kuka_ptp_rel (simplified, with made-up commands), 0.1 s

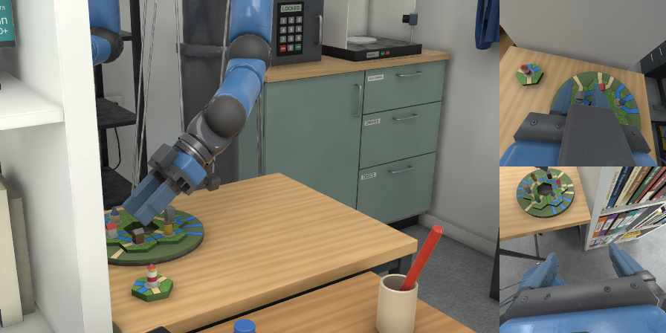R joints -6 -8 117 22 -76 134, 481 -94 141, 47 42 -78, 76 -64 12, 94. L joints 14 12 75 45 -56 -63, 640 224 75, 66 -43 -62, -55 -84 0, 38. Torso joints 790. Base. Camera 1490 763 498, -88 -35 -33, -37 93 1

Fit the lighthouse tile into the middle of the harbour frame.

R: PTP_REL {A1 -0.02, A2 0.04, A3 -0.05, A4 -0.01, A5 0.00, A6 0.01}
L: PTP_REL {A1 -0.31, A2 0.21, A3 1.04, A4 -1.93, A5 0.10, A6 3.42}
